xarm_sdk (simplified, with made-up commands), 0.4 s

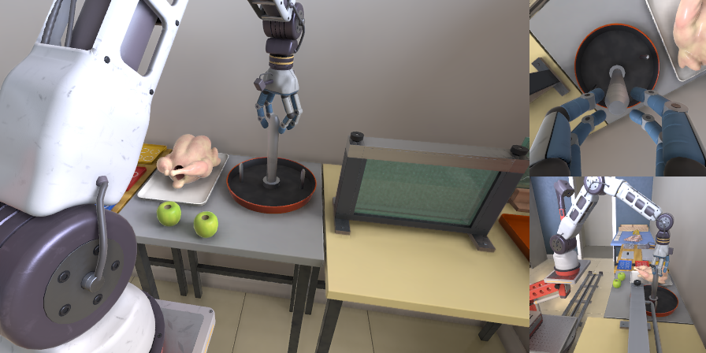R 870 -165 201, 0 0 -100, 51 86 1, 36, tips 18 -26 146, 18 26 146, -18 25 146, -18 -26 146. Base. Camera 116 -235 520, 83 11 -55, 15 -99 3
arm.set_servo_cartesian([869.7, -165.5, 200.6, 179.7, 0.0, 149.3])
arm.set_gripper_position(244)
arm.move_thumb(18.2, -26.1, 146.2)
arm.move_index(18.4, 26.2, 146.4)
arm.move_middle(-18.4, 25.5, 146.1)
arm.move_ring(-18.4, -26.1, 146.4)
base.move(0.0, 0.0, 0.0)

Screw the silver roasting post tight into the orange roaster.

arm.set_servo_cartesian([870.6, -150.8, 200.7, 180.0, 0.3, 201.0])
arm.set_gripper_position(243)
arm.move_thumb(18.3, -26.4, 146.2)
arm.move_index(18.4, 26.0, 146.4)
arm.move_middle(-18.4, 25.2, 145.9)
arm.move_ring(-18.4, -25.5, 146.4)
